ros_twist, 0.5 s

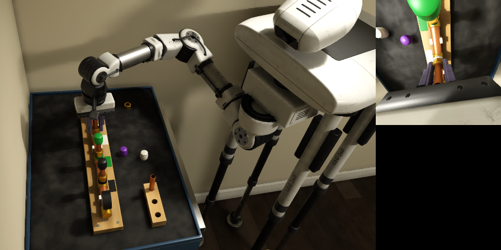R 656 -279 79, 0 0 -100, 98 -19 0, 23. Base. Camera 974 502 923, -49 -54 -69, -82 55 15

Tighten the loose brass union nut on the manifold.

twist: {linear: {x: 0.001, y: 0.000, z: 0.000}, angular: {x: 0.00, y: 0.00, z: -1.43}}
gripper: {position: 0.034}
cmd_vel: {linear: {x: 0.000, y: 0.000}, angular: {z: 0.000}}
